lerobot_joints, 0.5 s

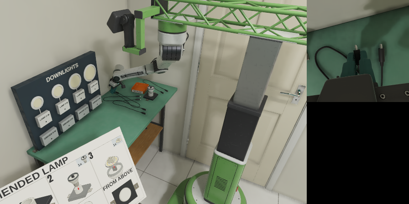R joints 57 54 -100 76 45 -55 30, 922 -167 39, 36 1 -93, 3 -100 0, 11. Torso joints 592. Base. Camera -165 960 961, 44 -71 -55, -84 -54 2
{"j1.pos": 57.4, "j2.pos": 53.8, "j3.pos": -100.1, "j4.pos": 76.3, "j5.pos": 45.0, "j6.pos": -55.3, "j7.pos": 30.0, "grip.pos": 12, "t1.pos": 592.1, "forward.pos": 0.0, "left.pos": 0.0, "turn_left.pos": 0.0}

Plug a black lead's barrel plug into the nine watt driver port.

{"j1.pos": 67.8, "j2.pos": 61.1, "j3.pos": -98.6, "j4.pos": 100.2, "j5.pos": 48.2, "j6.pos": -70.2, "j7.pos": 35.3, "grip.pos": 0, "t1.pos": 591.9, "forward.pos": 0.0, "left.pos": 0.1, "turn_left.pos": 0.0}
